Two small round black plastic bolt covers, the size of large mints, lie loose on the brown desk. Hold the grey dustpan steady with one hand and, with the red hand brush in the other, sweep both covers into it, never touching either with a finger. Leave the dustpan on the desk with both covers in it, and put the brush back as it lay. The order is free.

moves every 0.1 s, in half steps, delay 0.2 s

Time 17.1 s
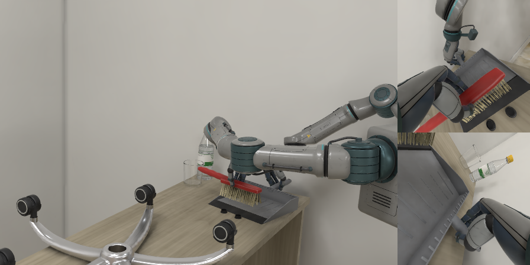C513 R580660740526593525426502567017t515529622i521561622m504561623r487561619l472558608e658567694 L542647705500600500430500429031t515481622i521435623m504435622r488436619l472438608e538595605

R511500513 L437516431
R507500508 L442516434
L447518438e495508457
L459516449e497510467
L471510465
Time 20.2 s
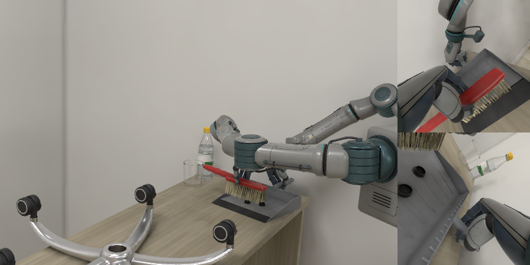C513 R583660743528592528426502567017t515529622i521561622m504561623r488561619l472558608e658567694 L548647712500600500430500428031t516481622i521435623m504436622r487436619l472438608e541595612

Rt500491499i500516500m500509499r500510500l500514500 L425490488500464500500
Rt500486500i500516500m500517500r500515500l498520499 L416490488500464500500t500476493r501502500
Rt500491500i500513500r500514500l500514499 L415490489502464501500e493500487
R500496500t500496500i500505499l501509499 L416492492502464501500
R500482500i500502499l501505499 L424496494500462500500
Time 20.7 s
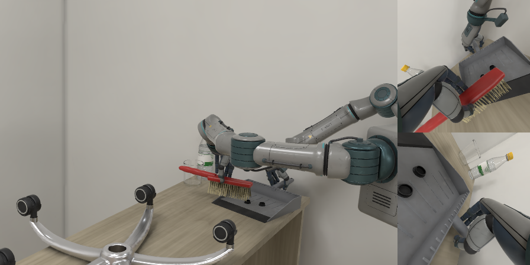C513 R583660743528592528426502567034t515521622i521571624m504568623r488568619l472568608e658567694 L532645710501600500453500411031t516481622i521435623m504436622r487436619l472438608e538592606

R501464498 L434498497499462502500
R504446493 L442502499499464502500
R507434486 L447504502502464501500
R511428479 L452506502502464501500
R514430473 L454506501499462502500
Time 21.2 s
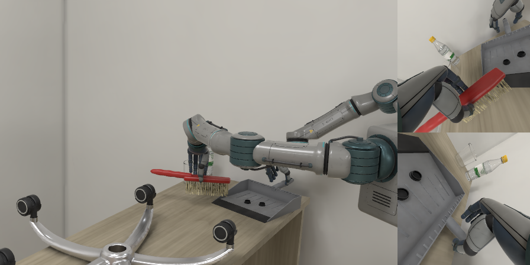C513 R583653742528592528425502567051t515514622i521580623m504580623r488580619l472582606e660562693 L509645708501600500490500400031t515481622i521435623m504436622r488436620l472438608e538591605

R512444477 L461508502499462502500
R508462484 L464510504501464503500
R506482492 L466512505501464503500
L466512505500462500500e508500515
R500500500 L469514504500464500500e507502517
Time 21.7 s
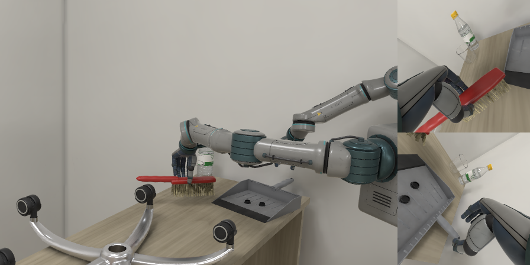C513 R586637737527592529425502567051t515514622i521580623m504580623r488580619l472582606e666550690 L497647709500600501525500403031t515481622i521435623m504436622r488436620l472438608e538589607

L470516502499464502500t500477494r500504499e512502520
L470514502499464502500
L471516503499462502500
L471518503501462503500
L473518504501464503500
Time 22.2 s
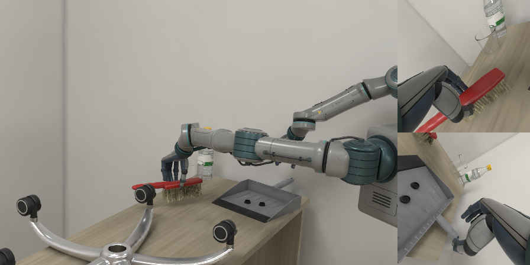C513 R586636736528592528426502567051t515514622i521580623m504580623r488580619l472582606e667550690 L488652710501600500556500417031t515481622i521435623m504436622r487436620l472438608e541590612

L476518503500468500500
L480516503500472500500
L486512502499480502500
L490506502499486502500
L496502500t500478494i500511497
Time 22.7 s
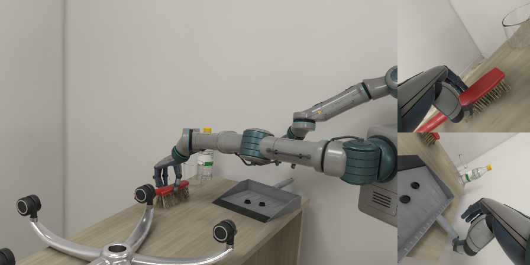C513 R586636736528592528426502567051t515514622i521580623m504580623r488580619l472582606e667550690 L481657711501600501580500440031t515481622i521435623m504436622r487436620l472438608e547593622

L498500499
Lt500477494
Lt500476493
L500500500t500481495i499509498m501507497r500503499
Lt500494499i500503499m500502499r500501500
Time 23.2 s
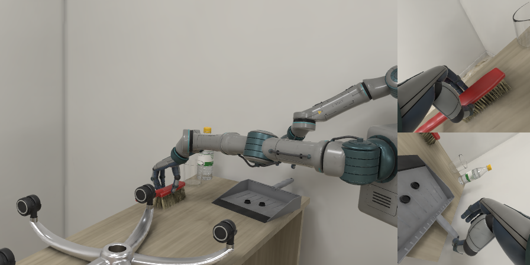C513 R586636736528592528426502567051t515514622i521580623m504580623r488580619l472582606e667550690 L480658711500600501583500445031t515481622i521435623m504436622r487436620l472438608e549595626

Lt500501500i500499500m500499500r500499500l500499500
Lt500503500i500497500m500497500r500497500l500496500
Lt500505500i500495500m500495500r500495500l500494500
Lt500514499i500480500m500482500r500479500l499479498
Lt500508500i500483500m500482501l500484499
Lt500502500r500487499l501487498
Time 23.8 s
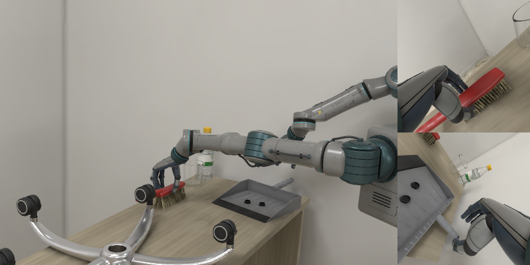C513 R586636736528592528426502567051t515514622i521580623m504580623r488580619l472582606e667550690 L480658711500600501583500444041t515486622i521430623m504431622r487431620l472433608e550595626

Ll500492498
hold
hold
hold
L500482500
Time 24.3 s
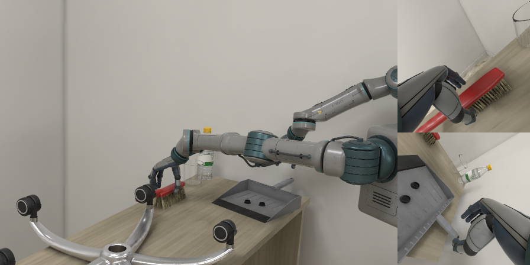C513 R586636736528592528426502567051t515514622i521580623m504580623r488580619l472582606e667550690 L480658711500600501583500444061t515491622i521415623m504414623r487414619l472413605e550595626

L501462498
L507446495
L514436491
L521430486e471452456
L527432483e473458452
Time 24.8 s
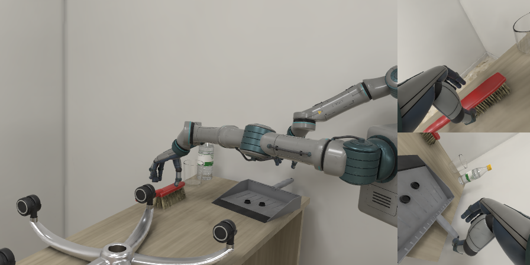C513 R586636736528592528426502567051t515514622i521580623m504580623r488580619l472582606e667550690 L481649710500600501583501444061t515491622i521415623m504414623r487414619l472413605e547589622

L522446484e483466464
L516462490e491478479
L508482497
L503494499
hold
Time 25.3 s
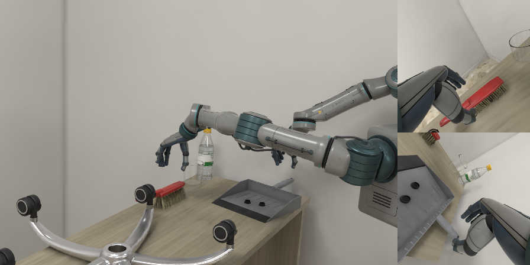C513 R586636736528592528426502567051t515514622i521580623m504580623r488580619l472582606e667550690 L486635706500600501583501444061t515491622i521415623m504414623r487414619l472413605e541579612

L500500500
hold
hold
hold
hold
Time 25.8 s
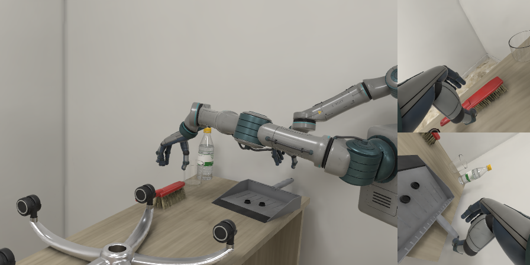C513 R586636736528592528426502567051t515514622i521580623m504580623r488580619l472582606e667550690 L486634706500600501583500444061t515491622i521415623m504414623r487414619l472413605e541579611

hold
hold
hold
hold
hold
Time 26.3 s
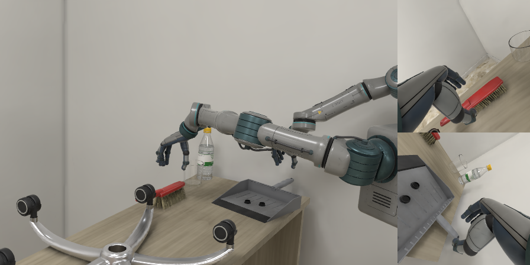C513 R586636736528592528426502567051t515514622i521580623m504580623r488580619l472582606e667550690 L486634706500600501583500444061t515491622i521415623m504414623r487414619l472413605e541579611

done
